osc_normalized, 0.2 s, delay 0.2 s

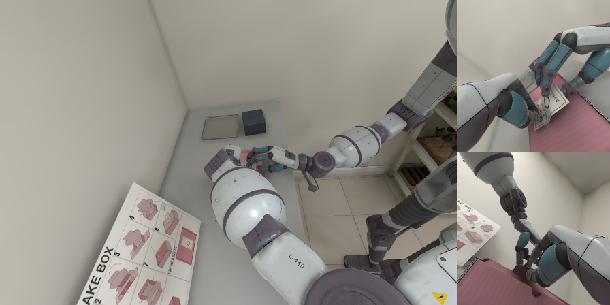R 605 -122 914, 91 -2 -40, 40 -3 91, 16, tips 22 39 153, 30 75 155, 6 75 154. L 683 -119 897, 15 -19 -97, -4 98 -20, 0, tips 20 -52 152, 25 -67 156, 8 -54 89. Base. Camera 515 432 1549, 21 -69 -69, -98 -13 -17

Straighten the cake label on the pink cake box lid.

[-0.162, -0.004, 0.029, -0.001, 0.000, 0.007, 0.72, 0.000, 0.000, 0.000, 0.000, 0.000, 0.000, 0.000, 0.000, 0.000, 0.000, 0.000, 0.000, 0.000, 0.000, 0.000, 1.00, 0.000, 0.000, 0.000, 0.000, 0.000, 0.000, 0.000, 0.000, 0.000, 0.000, 0.000, 0.000]
